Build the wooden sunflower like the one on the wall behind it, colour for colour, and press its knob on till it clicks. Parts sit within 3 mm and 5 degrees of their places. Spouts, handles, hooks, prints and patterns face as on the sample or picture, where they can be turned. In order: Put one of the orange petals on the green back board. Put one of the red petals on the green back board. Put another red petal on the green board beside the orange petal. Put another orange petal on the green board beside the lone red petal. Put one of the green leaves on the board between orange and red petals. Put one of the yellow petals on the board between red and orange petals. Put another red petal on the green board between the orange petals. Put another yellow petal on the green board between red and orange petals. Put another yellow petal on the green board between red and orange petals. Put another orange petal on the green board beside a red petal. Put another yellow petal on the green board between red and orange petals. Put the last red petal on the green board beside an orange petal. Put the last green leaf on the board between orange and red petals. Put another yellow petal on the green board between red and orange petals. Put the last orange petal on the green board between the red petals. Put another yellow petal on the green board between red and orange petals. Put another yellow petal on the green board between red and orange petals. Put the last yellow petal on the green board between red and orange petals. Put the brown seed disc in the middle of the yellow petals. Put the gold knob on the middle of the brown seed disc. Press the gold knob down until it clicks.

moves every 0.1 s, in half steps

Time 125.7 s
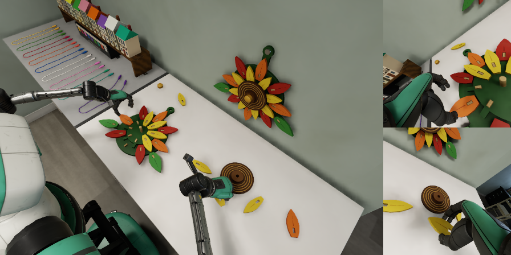C552 R523694329500600502594499535031t514521624i524566625m506567625r490542556l478542551e507642235 L414694432501600502441502420059t515491624i524417625m507417625r490460566l478461560e316643391

B532520500
B534521500
B531519500
B524515500
B515510500
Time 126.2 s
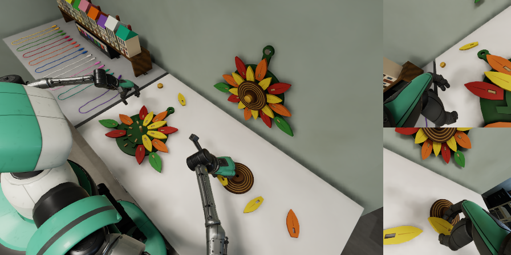C552 R527695349500600501594500535031t514521624i524566625m506567625r490542556l478542551e511642254 L419695452501600501441501420059t515491624i524417625m507417625r490460566l478461560e320643409

hold
R499496494
hold
hold
hold
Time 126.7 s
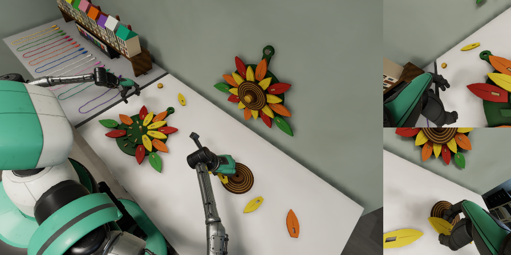C552 R527694350500600501594499535031t514521624i524566625m506567625r490542556l478542551e511642255 L419694453501600501441502420059t515491624i524417625m507417625r490460566l478461560e320643411

hold
hold
hold
hold
hold
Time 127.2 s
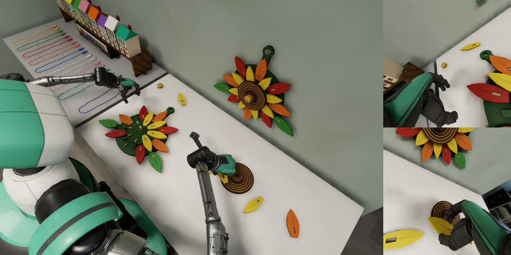C552 R528695350500600501594499535031t514521624i524566625m506567625r490542556l478542551e511642255 L419695453501600501441501420059t515491624i524417625m507417625r490460566l478461560e320643411

R498498501
R493494504500496500500
R483488510500492500500
R458482523500486500500
R432478538500482500500
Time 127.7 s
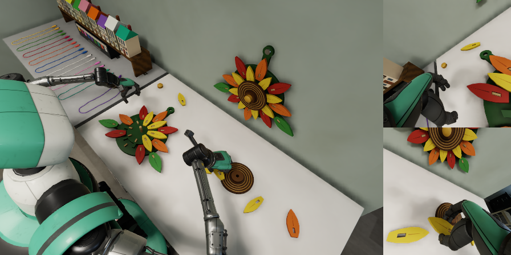C552 R522692354500600501591499542031t514521624i524566625m506567625r490542556l478542551e512642257 L419695453501600501441501420059t515491624i524417625m507417625r490460566l478461560e320643411

R411482550500482500500
R401490556500482500500e509508567
R396496557500480500500e507508575
R396498557502480499500e502510582
R396500557502482499500e496514588
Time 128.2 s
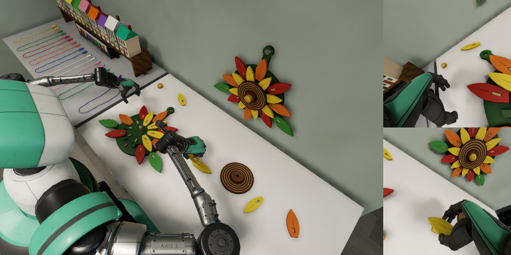C552 R496690368501600501582498557031t514521624i524566625m506567625r490542556l478542551e514644274 L419695453501600501441501420059t515491624i524417625m507417625r490460566l478461560e320644411

R396498557500482500500e490512592
R396498557500480500500e483510594
R395500558500480500500e477510595
R397500558503482501500e470510594
R397498558503482501500e463508591
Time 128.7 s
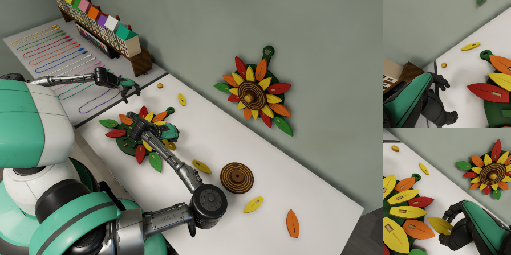C552 R469690384501600502572498570031t514521624i524566625m506567625r490542556l478542551e509647299 L419695453501600501441501420059t515491624i524417625m507417625r490460566l478461560e320643411

R396498557500480500500e457506588
R396498557500480500500e449504586
R396500557503480501500e444502582
R396500557503482501500e441502577
R396498557503482501500e434500574
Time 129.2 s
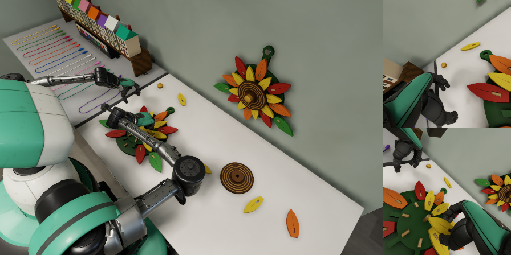C552 R442690399501600502559498581031t514521624i524566625m506567625r490542556l478542551e495648322 L419695453501600501441501420059t515491624i524417625m507417625r490460566l478461560e320643411

R398498556502480499500
R403498553502480499500
R414500546503480501500
R434506537503482501500
R453512526501482502500
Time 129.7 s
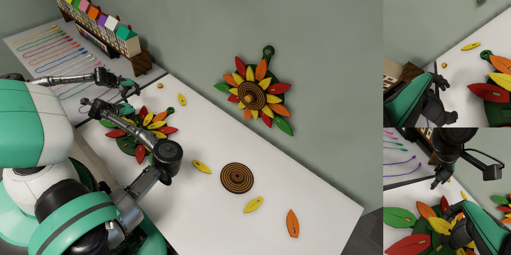C552 R420691411502600503544497590031t514521624i524566625m506567625r490542556l478542551e479648336 L419695453501600501441501420059t515491624i524417625m507417625r490460566l478461560e320643411

R475524513501482502500e491502505
R491534505503482501500
R500534500502486499500
R499526498500492500500
R499516498
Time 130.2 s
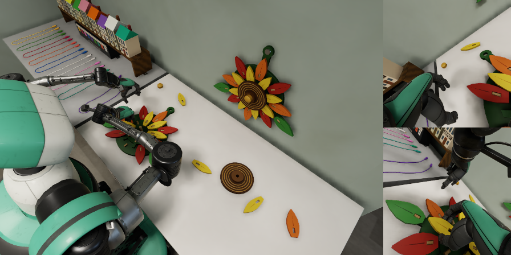C552 R418699412501600503533496594031t514521624i524566625m506567625r490542556l478542551e478650336 L419695453501600501441501420059t515491624i524417625m507417625r490460566l478461560e320643411

R500508500
hold
Ri498493498r500501499
hold
hold
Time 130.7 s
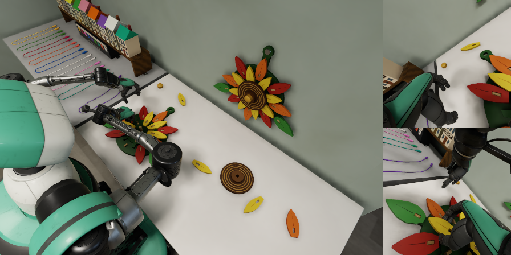C552 R418699412501600503533496594031t514521625i523566625m506567625r490543556l478542551e478650335 L419695453501600501441501420059t515491624i524417625m507417625r490460566l478461560e320643411

hold
R500500500498498501500
R499502503498496504500
R499504503498496504500
R501504502
R501506502498500501500
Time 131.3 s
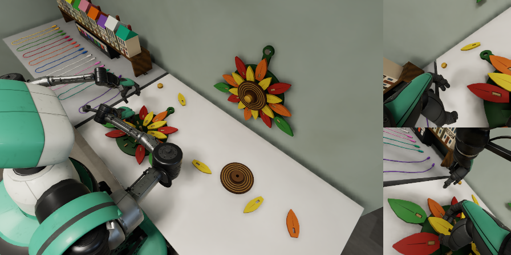C552 R417700413499600502531498595031t514521625i523566625m506567625r490543556l478542551e478651335 L419695453501600501441501420059t515491624i524417625m507417625r490460566l478461560e320643411

R500508500
R499510498
R499508498
R500506500
hold
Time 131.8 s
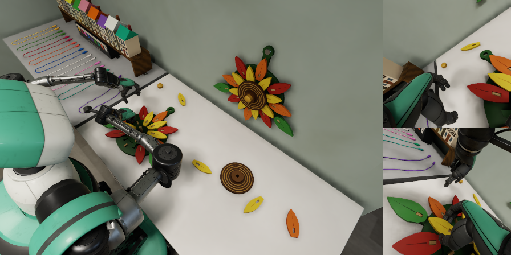C552 R418702413499600501531499595031t514521625i523566625m506567625r490543556l478542551e478652335 L419695453501600501441501420059t515491624i524417625m507417625r490460566l478461560e320643411

hold
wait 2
R500502500t500506499i500496499m500497499 Lt500494500i500505500m500505500
R500504500t499500500i500499500m500499500e500512496
R500504500t500499500i500501500m500501500e500514496 Li500505500m500505500
R502500499t500499500i500502500m500502500 Li500501500m500501500
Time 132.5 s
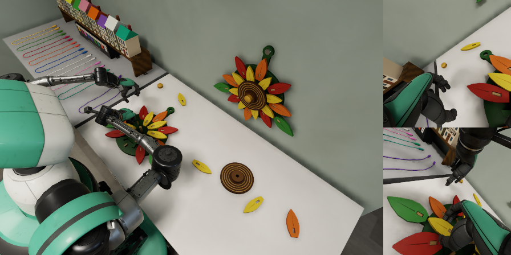C552 R418703413498600501531499595034t514519625i523567625m506568625r490543556l478542551e478654334 L419695453501600501441501420048t515485624i524422625m507422625r490460566l478461560e320643411

R502486499t501499500i500503500m500503500 L500496500t500494500i500503500m500503500r500500499l501500499
R501472497t501498500i500503500m500503500 L500494500t500501500i500501500m500501500r499500500l501500500
R502458496500502500500t501493500i500510500m500509500r500499504l500499502 L500492500t500496500i500503500m500503500r500500499l500500499
R509450495500504500500i500511500m500510500l500498505 L499492498t500501500i501500500m500499500r500500501l500500501
R529454485500512500500t500497500r500498507l500499504 Li500499500m500499500
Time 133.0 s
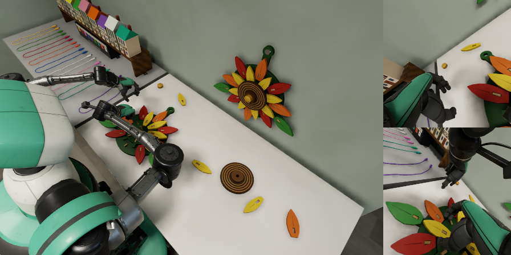C552 R418695412499600502532499595049t515513625i523577626m506577625r490542559l478540553e479651335 L419693453501600501441501420043t515482624i524424625m506424625r490460565l479461559e320643411

R550464470500518500500 L500496500i500499500m500499500
R575480453500520500500r500501503l500500502e556490462 L502498499
R592490443500520500500r500500502e568494446
R599498439498522501500r500500502e569500436
R601500438497522499500l501500502e565502429
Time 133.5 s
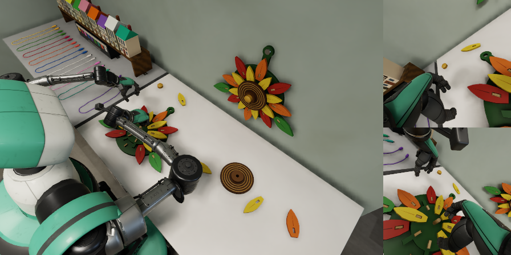C552 R440690399498600502550499587052t515513625i523580625m506580625r490541565l478540557e493650324 L419693453501600501441501420045t515483624i524423625m507423625r490460566l479461560e320643411

R601502438499522498500r500500502e560500425
R601500438499520498500r500499501e556498418
R601500438497520499500l500499501e551498414
R601500438498522501500e546494412 L501498497
R601502438500522500500e539494409 L505500492
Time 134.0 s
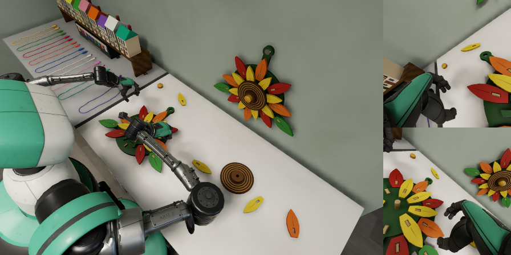C552 R466690383499600502566499575052t515513625i523580625m506580625r490540566l479539559e507649302 L419693453501600501441501420045t515483624i524423625m507423625r490460566l479461560e320643411

R601500438499522498500e531492407 L513498487
R599500439497522499500 L533498469
R599500439497520499500 L551500449
R599502439500520500500 L566502431
R601500438500522500500 L576500425
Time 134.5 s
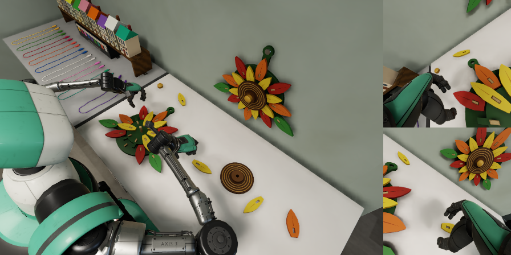C552 R492690367499600502579499562052t515513625i523580625m506580625r490540566l478539559e513647277 L430693441501600501441501419045t515483624i524423625m506423625r490460566l479461560e328652414

R601500438497522499500 L579500421
R599498439499520498500 L579500421
R599500439500520500500 L579500421500502500500e594546509
R601500438500522500500 L579498421
R602500440499522498500 L579498421
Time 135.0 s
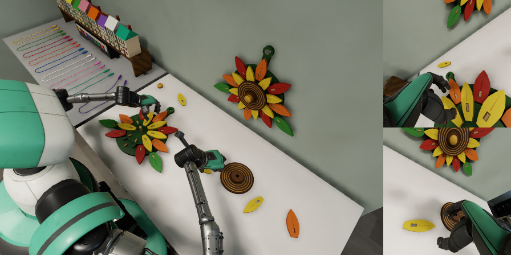C552 R516690352499600502588500547052t515513625i523580625m506580625r490540566l478539559e511644255 L449693422501600501441501420045t515483624i524423625m506423625r490460566l479461560e351667416

R599498439499522498500 L579500421
R599500439500522500500 L577500422
R599500439500520500500 L577500422e602514479
R599500439499520498500 L577500422
R601498438499522498500 L578500424
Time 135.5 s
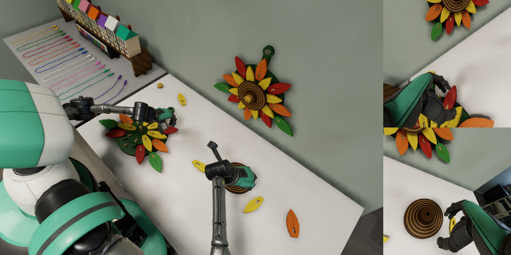C552 R542690336500600502595499530052t515513625i523580625m506580625r490540566l478539559e507640243 L469693402501600500441501420045t515483624i524423625m507423625r490460566l479461560e377673411

R599500439500522500500 L578500424
R599500439500522500500 L578500424
R598500437499522498500 L579498421e590478463
R599500439499520498500 L577500422e587464467
R599502439499520498500 L578500424e583470456
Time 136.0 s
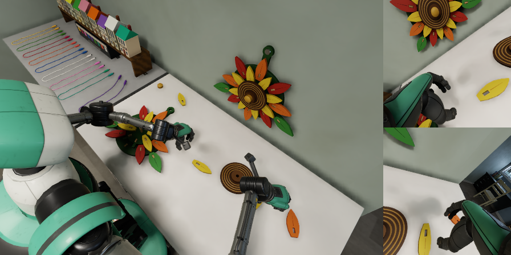C552 R570690318500600501600500509052t515513625i523580625m506580625r490540566l478539559e505638239 L491693379501600500441501420045t515483624i524423625m507423625r490460566l479461560e402670401

R597510440499522498500e507498512 L576504425e576482441
R590520444499522498500 L571510428e569474443
R580530450499520498500 L563518437e559460458
R559532463499518498500 L547520454e544460472
R540528477499516498500 L532518472e529468483
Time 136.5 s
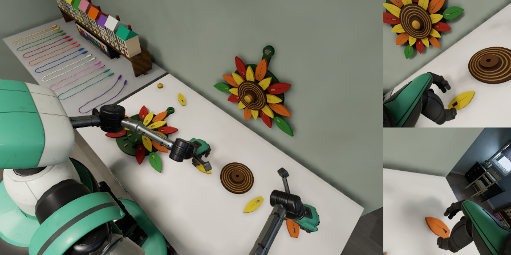C552 R591697306500600501600500491052t515513625i523580625m506580625r490540566l478539559e507640244 L507697363500600500440500420045t515483624i524423625m507423625r490460566l479461560e419662388

R520514491 L515510486e515478494
R507506496500504500500 L504504495e505486501
hold
hold
R498500501
hold
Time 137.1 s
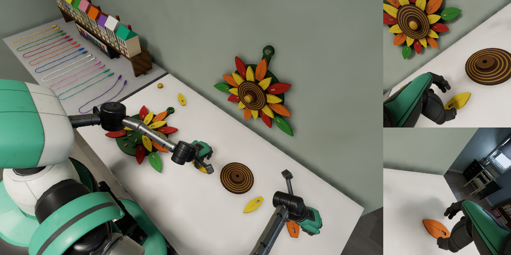C552 R592698305500600501599500488052t515513625i523580625m506580625r490540566l478539559e508641246 L509698361501600500440501420045t515483624i524423625m507423625r490460566l479461560e421658388

hold
hold
R500510500 L499510498
R498520501501500497500 L499520498e501496502
R498534501 L499534498500498500500e502490503
R500540500 L498540501e502488503
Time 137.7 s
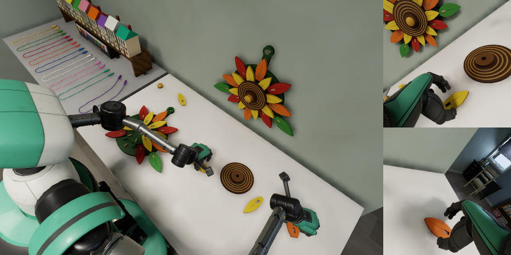C552 R592703305501600501599499488052t515513625i523580625m506580625r490540566l478539559e508642246 L509703361501600500441501419045t515483624i524423625m507423625r490460566l479461560e421658388

R500538500 L500538500e501494502
R498530501 L500528500e503496501
R498518501 L500516500
L498506501
R500508500t501500500
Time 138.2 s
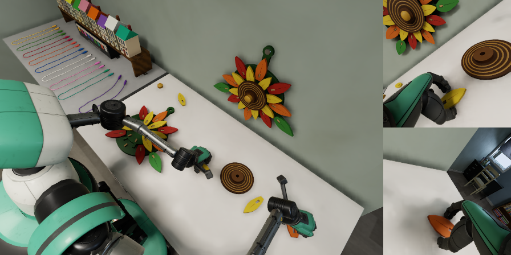C552 R592708305501600502599499488052t514513625i523580625m506580625r490540566l478539559e508643247 L509708361501600500441501419045t515483624i524423625m507423625r490460566l479461560e421657388

hold
L500506500
Rt501500500
hold
Rt502500500
Rt501503500i500497500m500497500 Lt499498500i500503500m500503500
R500508500t501508500i500492500m500492500 L500508500t500492500i500509500m500508500
Rt501512500i500488500m500488500 Lt500488500i500512500m500512500
Rt501512500i500489500m500489500 Li500511500m500511500
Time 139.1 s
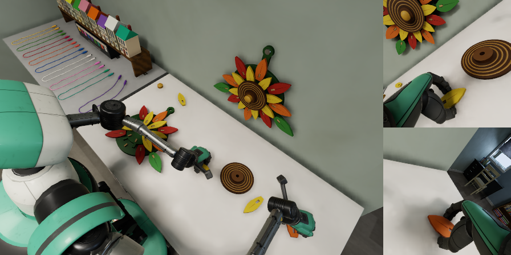C552 R592708305501600502599499488046t514514624i523575626m506575625r490540566l478539559e508643247 L509708361501600500441500419039t515482624i524428626m507428625r490460566l479461560e421657388

R502510499t501511500i500495500m500495500 Lt500489500i500506500m500505500
Rt501503499i500499499m500499499 Lt500496499i499502499m500501499r500500499l500500499
R502508499t501508499i500498499m500498499r500501498l501501499 L502508503t500491498i499503499m500502499r500500498l500500498
R503498501t501512498i499495499m500495498r500500497l501500497 L502498503t501487497i499505498m499504498r500500497l501500497
R503482501i499495499r500500497l501500497 L502480503t501486497r500500497
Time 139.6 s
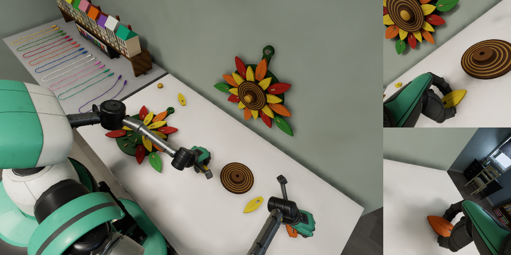C552 R592708305501600501599499488039t515517625i524571625m507571625r490541564l479539558e508643247 L508708361501600499441500419032t515480625i524433626m506433625r490460564l479461558e421657389

R498458501499496498500t501514498i499493499m500493498r500500497l500500497 L501454502502504499500t501486497i499507498m500506498r500500497l501500497
R490438503500490500500r500500497 L495432503502508499500r500500497e501458521
R469436511500480500500r500500497l500501498 L483428510500516500500m500507498r500500497l500500498e489444541
R449448523500468500500r500500497l501501498 L472436519500524500500r500500497l500500498e472454554
R426466532500462500500 L461456528500530500500e455476561
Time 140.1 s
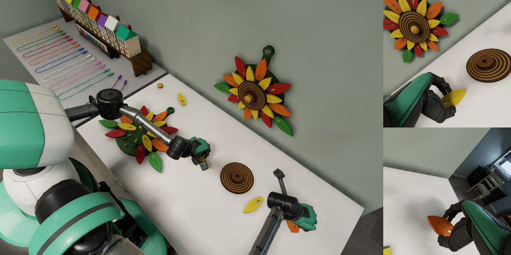C552 R587696308501600501600499502038t515517625i524570626m507571625r490540560l479540554e506639241 L506693363501600500432501426031t515479624i524433625m506433625r490460560l479461555e418647396

R411480541500460500500r500501497l500501498 L452470533501532502500r500499497l500499498
R400494543498460501500 L447486536499532503500
R398498544499460503500 L445494537498532501500
R399500546501460502500r499501499l500501499 L445498537498530501500r499499499l500499498e426514551
R399500546501460502500 L447498536498530501500e427510546
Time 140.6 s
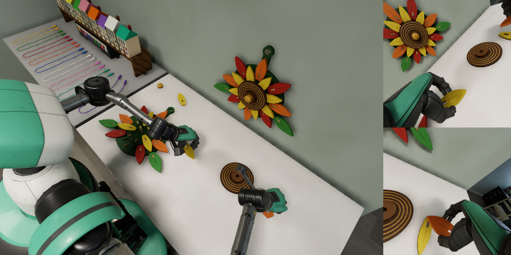C552 R562693319501600501593498537038t515517625i524570626m507571625r490541557l479541552e501636232 L493689373501600500414501449031t515479624i524433625m506433625r490459557l478459552e402647412

R398500544499460503500 L447498536498530501500
R400500543499460503500r500501499 L448496538500530500500r500499499
R400498543501460502500 L448496538500532500500
R398500544501460502500 L447496536498532501500
R398500544498460501500 L447496536498530501500
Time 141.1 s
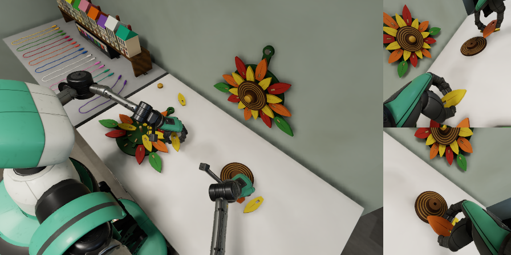C552 R538693329501600501576499564038t515517625i524570626m507571625r490542556l478542551e499635230 L481688382501600500404501472031t515479624i524433625m506433625r490458556l478459551e381647421

R401500545500460500500 L449496535500530500500
R401500545501460502500 L448498538500530500500
R401500545501460502500 L448496538500530500500
R400498543499460503500 L448496538498530501500e426486504
R400500543498462501500 L448496538498532501500e431482501
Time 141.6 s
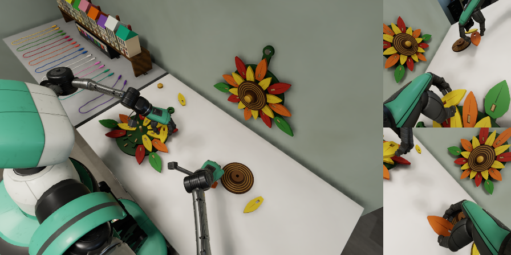C552 R510693342501600500545499589038t515517625i524570626m507571625r490542556l478542551e502638235 L466687392501600500400501502031t515479624i524433625m506433625r490458556l478459551e361645424

R400500543500462500500e523514547 L448496538500532500500
R399500546501460502500 L448498538500530500500
R401498545501460502500 L448496538500530500500
R400500543501460502500 L448498538500530500500
R400500543500462500500 L448496538500532500500
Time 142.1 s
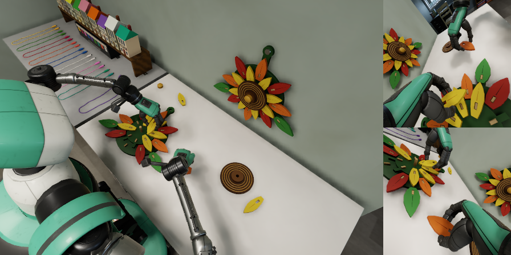C552 R484693353500600500511500599038t515517625i524570626m507571625r490542556l478542551e509643248 L452687402501600500405501530031t515479624i524433625m506433625r490458556l478459551e345642423

R400498543500462500500 L448498538500532500500
R400498543500460500500e517520588 L448496538500530500500
R400498543501460502500e509518594 L448498538501530502500
R401500545501460502500e504518597 L450496537501532502500
R400500543501462502500 L450496537500532500500
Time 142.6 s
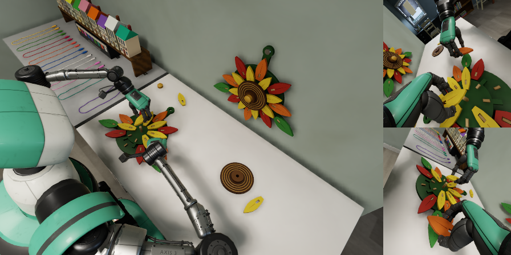C552 R457693365500600500476500597038t515517625i524570626m507571625r490542556l478542551e513649272 L439686412501600500417501555031t515479624i524433625m506433625r490458556l478459551e336641420

R400498543500462500500 L448498538500532500500
R400498543500460500500 L447498536500530500500
R401500545501460502500 L447498536500530500500
R403506544501460502500 L448496538501532502500
R407514539501462502500e462508590 L453496535501532502500
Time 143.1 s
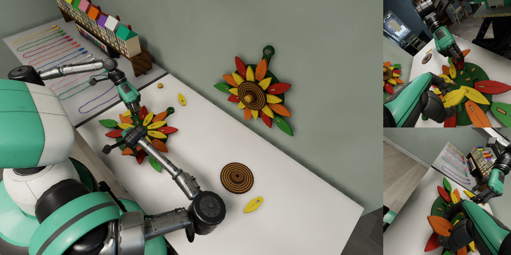C552 R432694377501600500443501582038t515517625i524570626m507571625r490542556l478542551e507653299 L425685422501600500435501576031t515479624i524433625m506433625r490458556l478459551e332640418

R418520535501462502500 L459498529500530500500
R439522527501466502500 L468498521500526500500
R459520517501472502500 L479498515501522502500
R479512508501482502500 L491498508501514502500
R494506501 L497500502501506502500
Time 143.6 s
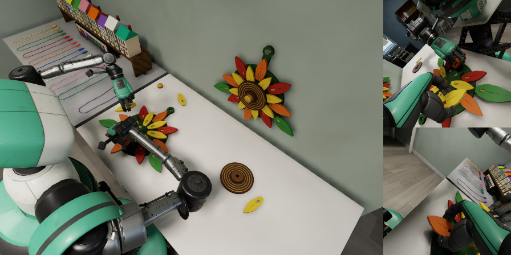C552 R417699383500600500423500564038t515517625i524570626m507571625r490542556l478542551e499655313 L418685427501600500453501588031t515479624i524433625m506433625r490458556l478459551e332640419

R500502500
hold
L500498500
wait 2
Lt500487498r500499500l500499500
hold
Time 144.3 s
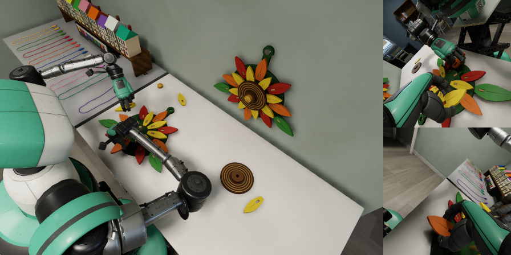C552 R417699383499600500423500563038t515517625i524570626m507571625r490542556l478542551e499656313 L418685427501600500454500589031t515479624i524433625m506433625r490458556l478458551e333640419

hold
R500504500
R498508501500498500500
R498514501
R498516501499498503500
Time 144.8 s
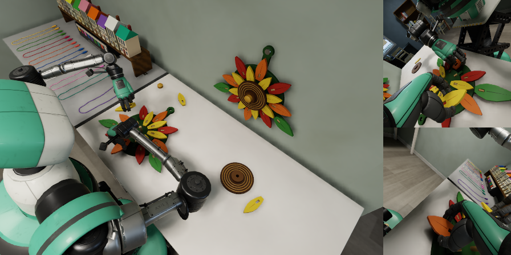C552 R417701383499600500422500563038t515517625i524570626m507571625r490542556l478542551e499656313 L418685427501600500454500589031t515479625i524434625m506433625r490457556l478458551e333640419

R500516500
R499514498
R499512498
R500510500
hold
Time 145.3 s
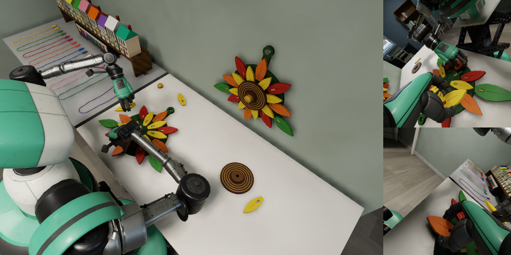C552 R417704383498600499422499562038t515517625i524570626m507571625r490542556l478542551e498659312 L418685427501600500454500589031t515479625i524434625m506433625r490457556l478458551e333640419

R500502500
hold
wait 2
R500502500t500507499i500497499m500497499
R500506500t499500500i500499500m500499500
Rt500499500i500501500m500501500
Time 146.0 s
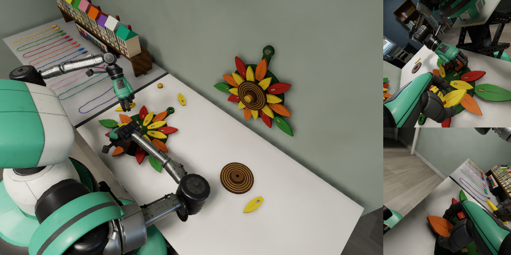C552 R417705383498600499422499562040t514516625i524571626m507571625r490542556l478542551e498659312 L418685427501600500454500589031t515479625i524434625m506433625r490457556l478458551e333640419

R499498498t500499500i500502500m500502500
R501486497t500498500i500503500m500503500 L500504500
R502472499t500497500i500503500m500503500 L500510500
R504458500t501496500i500508500m500507500r500500503l500498502 L499522498
R508452498t501499500r500499504l500499502 L498534497
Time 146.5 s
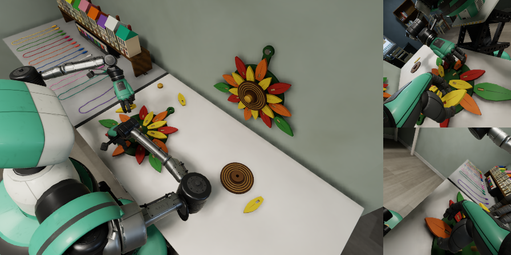C552 R417699383498600500422499562050t515512625i524577626m507578625r490542558l478541552e499657312 L418688427501600500454500589031t515479625i524434625m506433625r490457556l478458551e333641419

R528456488500504500500r500497504l501498505 L498538489
R552468478500506500500r500499505l500500504 L500536477
R579482465500506500500t500501500l500499502e543482431 L504526444501498497500e482494492
R597492456500504500500r500500504l500500502e545482411 L507518410
R605498454500504500500r500500502 L509512390499496498500
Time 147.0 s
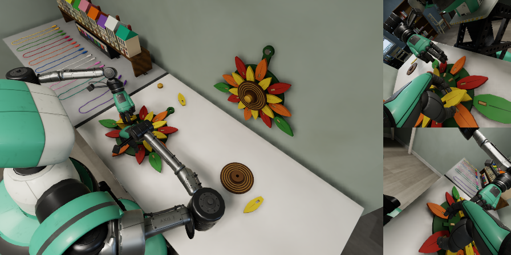C552 R435693375498600500425498566052t515513625i524580626m507580625r490540564l478540557e507652299 L418696414502600501453500588031t515479625i524434625m506433625r490457556l478458551e329641417

R605500454499506498500r500500502 L508512388
R606500456499506498500l500500502 L505512411500498500500
R606500456499506498500r500500501 L504512437500498500500t502486497
R606502456 L503508466499498498500
R605502454498504501500l501499501
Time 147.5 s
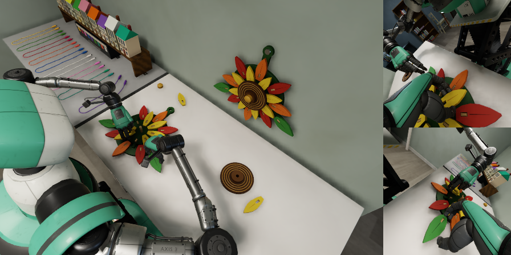C552 R463693363499600501428499569052t515513625i524580626m507580625r490540566l478540559e512650273 L420699396502600501451500587031t515479625i524433625m506433625r490457556l478458551e327641416

R605500454498506501500e497476420 L499500498
R606500456499506498500
R606500456499506498500
R605500454
R605500454500506500500
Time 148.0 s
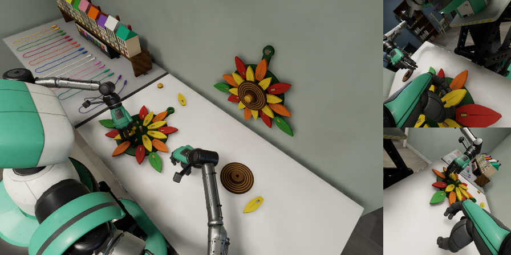C552 R490693351499600501431498573052t515513625i524580626m507580625r490540566l479539560e510645254 L420699396502600500451501587031t515479625i524433625m506433625r490457556l478458551e327641416

R606500456500506500500
R606500456499506498500
R605500457499506498500
R605500454
R605500454500504500500
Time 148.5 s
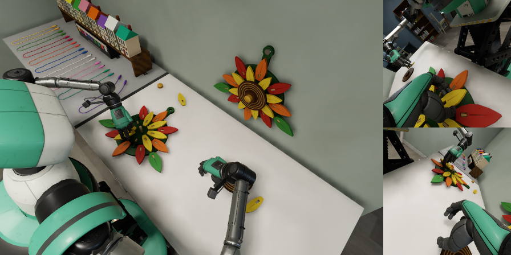C552 R515693341499600501435498576052t515513625i524580626m507580625r490540566l479539560e508642245 L420699396502600500451501587031t515479625i524433625m506433625r490457556l478458551e327641415

R605502454498506501500e501490497
R605502457499506498500
R606500456499506498500
R602504456499506498500
R596512457499506498500
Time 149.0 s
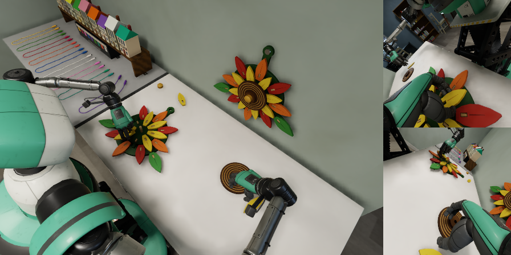C552 R543693329499600502439498579052t515513625i524580626m507580625r490540566l479539560e509642247 L420699396502600500451501587031t515479625i524433625m506433625r490457556l478458551e327641416

R585520463499506498500
R565522473
R543520482499504498500
R523512491
hold
